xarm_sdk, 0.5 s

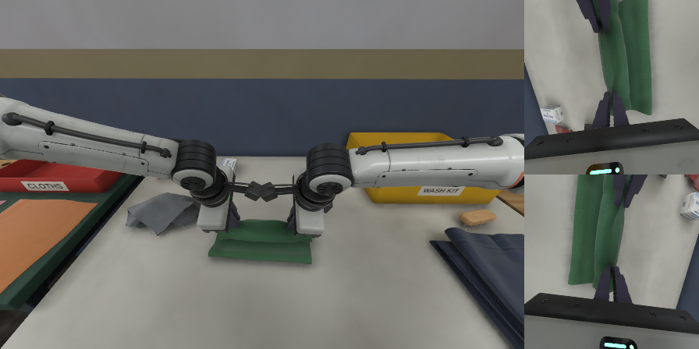R 498 -79 51, 39 7 -92, 92 -4 39, 8. L 506 73 50, 38 -11 -92, -92 5 -39, 7. Base. Head 0 36. Camera 158 0 449, 81 0 -58, 0 -100 0
right.set_servo_cartesian([497.6, -78.8, 50.8, 157.0, -4.6, 89.2])
right.set_gripper_position(52)
left.set_servo_cartesian([505.6, 73.0, 49.9, -157.2, -4.9, -94.9])
left.set_gripper_position(49)
base.move(0.0, 0.0, 0.0)
head.move(0.1, 35.6)

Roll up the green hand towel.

right.set_servo_cartesian([494.1, -79.1, 66.2, 141.0, -3.8, 90.0])
right.set_gripper_position(50)
left.set_servo_cartesian([502.2, 73.8, 65.3, -140.9, -3.8, -96.2])
left.set_gripper_position(30)
base.move(0.1, 0.0, 0.0)
head.move(0.0, 35.6)
